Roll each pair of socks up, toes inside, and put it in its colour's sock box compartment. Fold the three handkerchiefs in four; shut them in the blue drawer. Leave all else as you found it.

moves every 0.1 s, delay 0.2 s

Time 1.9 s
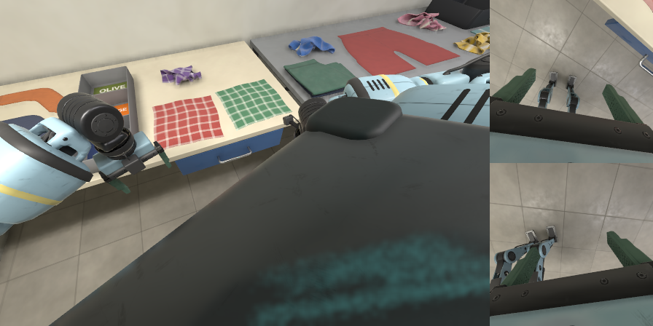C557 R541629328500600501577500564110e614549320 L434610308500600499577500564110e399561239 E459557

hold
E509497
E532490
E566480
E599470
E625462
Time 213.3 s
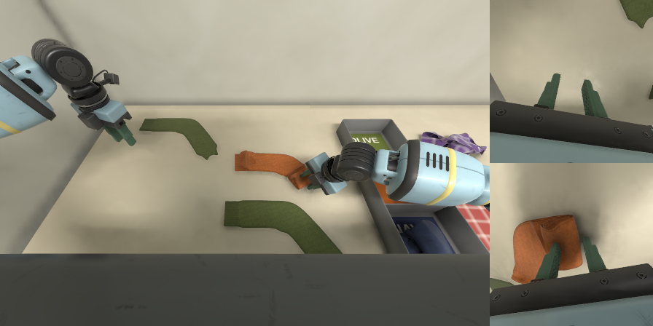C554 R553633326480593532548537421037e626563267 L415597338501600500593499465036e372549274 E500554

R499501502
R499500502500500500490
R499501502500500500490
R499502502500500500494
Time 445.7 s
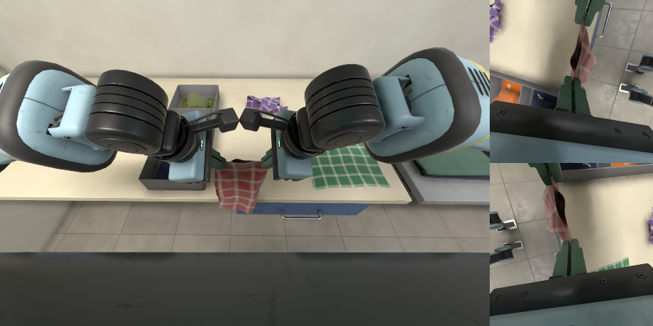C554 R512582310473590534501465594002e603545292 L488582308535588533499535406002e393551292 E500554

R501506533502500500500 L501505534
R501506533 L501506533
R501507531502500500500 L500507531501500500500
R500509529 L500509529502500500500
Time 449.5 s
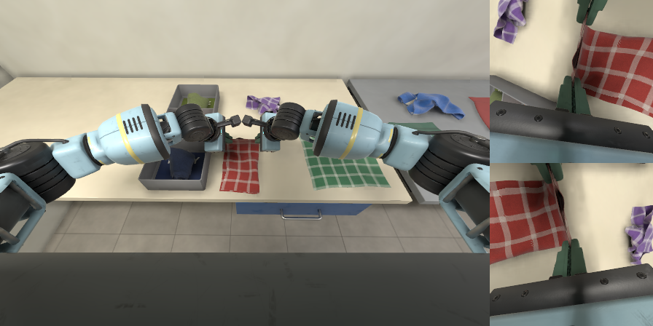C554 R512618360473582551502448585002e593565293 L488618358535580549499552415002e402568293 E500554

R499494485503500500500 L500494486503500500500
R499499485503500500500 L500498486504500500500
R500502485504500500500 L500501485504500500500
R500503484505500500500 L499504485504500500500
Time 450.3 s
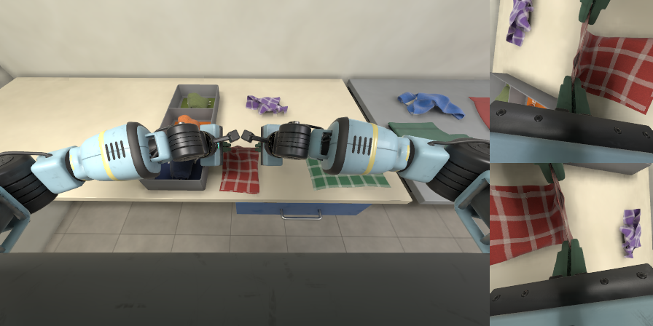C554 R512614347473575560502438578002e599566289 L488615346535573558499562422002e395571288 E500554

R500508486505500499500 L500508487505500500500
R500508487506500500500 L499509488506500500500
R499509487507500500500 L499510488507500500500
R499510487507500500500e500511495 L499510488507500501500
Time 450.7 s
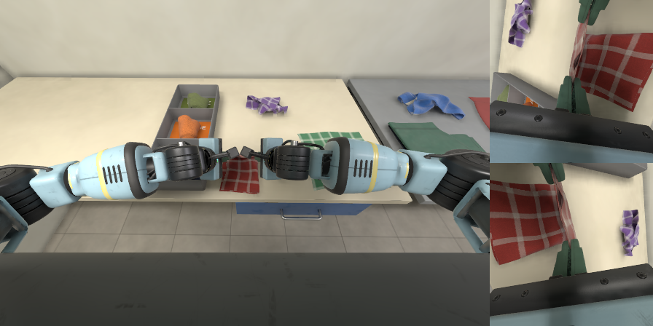C554 R511618340473570567501431573002e601572286 L487618338536568564499569427002e392577283 E500554

R499511488506500500500 L499511488506500501500e498510492
R499511488506500500500 L500511488506500500500e498510491
R499511488507500500500 L500511488507500500500
R499511487507500500500 L500511488507500500500
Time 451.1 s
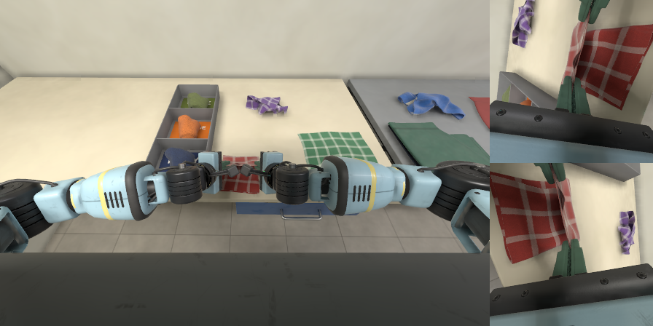C554 R511622335473563573501425566002e601577284 L487622333535562570499576434002e391582279 E500554

R500510487507500500500 L499511488507500500500
R500509488508500500500 L499510488508500500500
R500510488509501500500 L500510488508500500500
R499509488508501500500 L500509488508500500500
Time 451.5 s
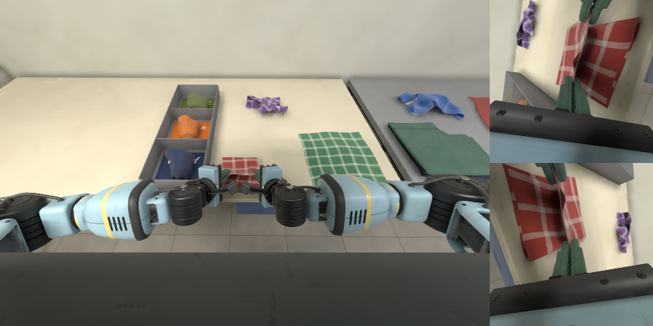C554 R510627329473555579501418557002e601584280 L486627328535554576499582443002e391588274 E500554

R500508490506500500500 L500508490507500500500
R500505493505500500500 L499506493505500500500
R500503496 L500503497
hold
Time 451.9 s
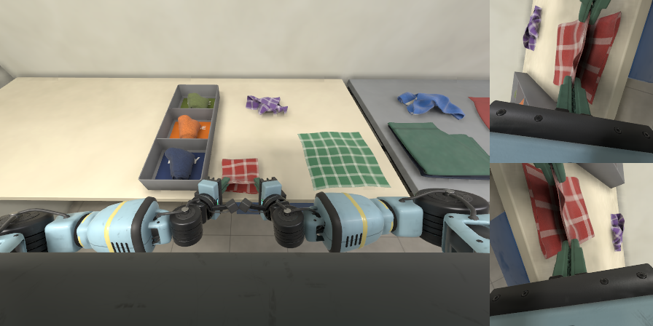C554 R510630325474547584501413549002e600588277 L486630324536546581500587451002e391593270 E500554

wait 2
L500500500
hold
R500501500 L500502500
R500503499 L500503499
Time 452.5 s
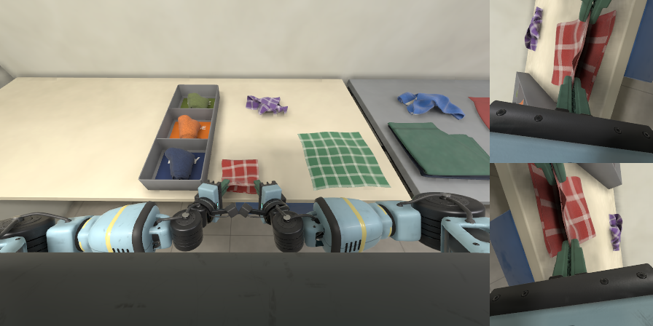C554 R510631324474545585501412547002e600590276 L486631323536544582500588453002e391593269 E500554

R500504497500499499500 L500504499
R500503497 L500503499501501500500
L500502500
R500501500
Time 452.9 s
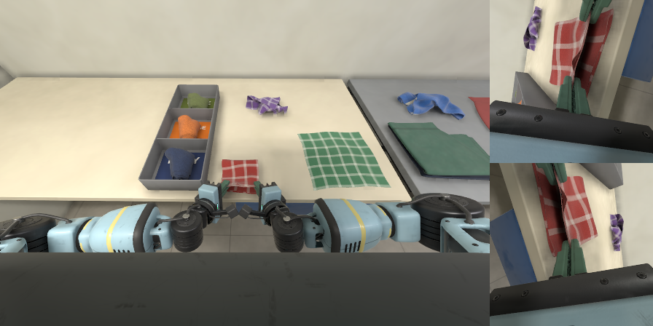C554 R510632323474545585500412547002e600590276 L486633323536544582499588453002e391594268 E500554

hold
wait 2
L500501500
R500501500
R500502500 L500502500
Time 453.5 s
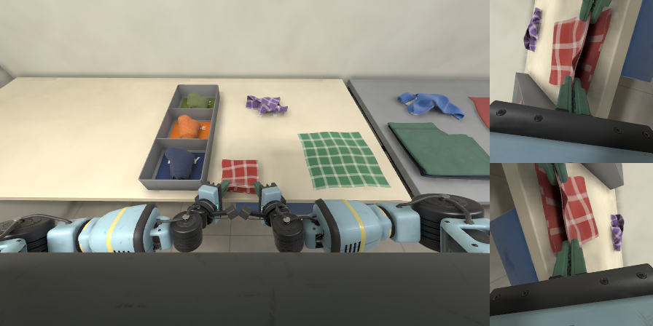C554 R510632323474545585500412547002e600590276 L486633323536544582499588453002e391594268 E500554

R500502500 L500502500
R500502500 L500502500
R500502500 L500502500
R500502500
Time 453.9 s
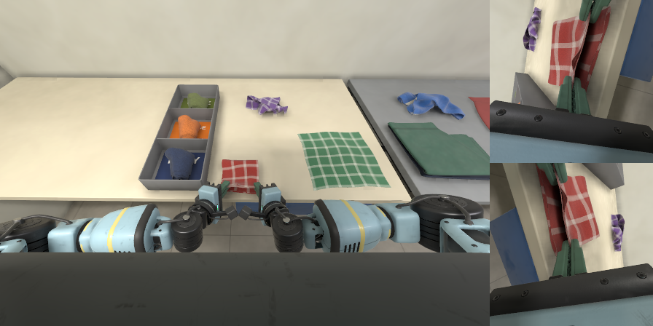C554 R510633323474545585500412547002e600590275 L486634323536544582499588453002e391594268 E500554

R500502500 L500501499
L500502499
R500502499 L500502500
L500502500
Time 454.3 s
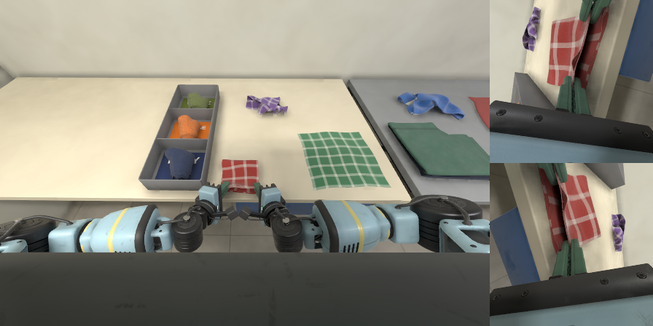C554 R510634323474545585500412547002e599591275 L486634323536544582499588453002e391595268 E500554

R500500500 L500500500
hold
hold
hold
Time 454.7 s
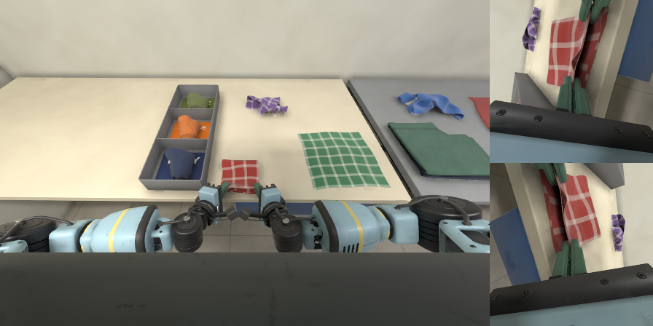C554 R510634323474545585500412547002e599591275 L486634323536544582499589453002e391595268 E500554

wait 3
R501501500 L500501500
hold
R500501498 L500501498
R500501496 L500501496
R500501494 L500501493
R500501492 L500501491
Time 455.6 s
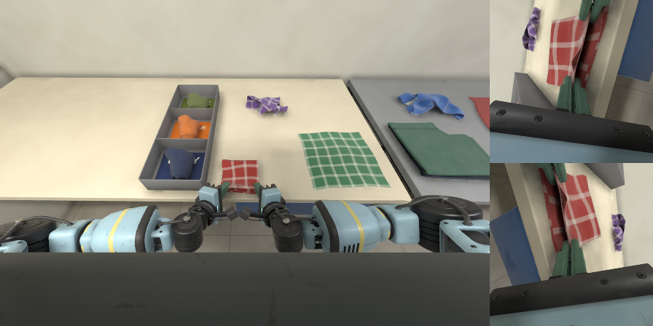C554 R510634323474545585500412547002e599591275 L486634322536543582499589454002e391595267 E500554

R500501491 L500501490
R500501491 L500501490
R500501492 L500501490
R500501492 L500502490
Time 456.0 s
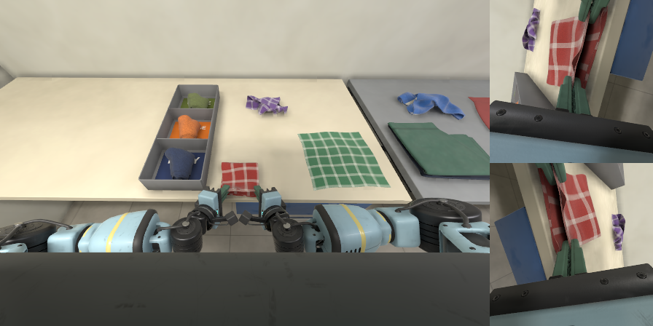C554 R510634320474545585500412547002e600592274 L486634319536543582499589454002e390596266 E500554

R500501491 L500502490
R500501490 L500502490
R500501491 L499502490
R500501492 L499502490
